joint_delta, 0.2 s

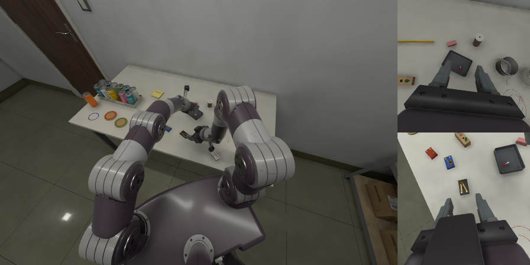R joints 8 2 74 97 -41 -39 8, 438 -149 890, 63 33 -70, 46 -89 -1, 56. L joints -33 51 32 44 37 14 135, 607 -209 939, 48 -49 -73, -71 -70 0, 56. Torso joints 723. Camera 9 -26 1586, 51 -19 -84, -35 -94 0

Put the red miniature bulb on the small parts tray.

done
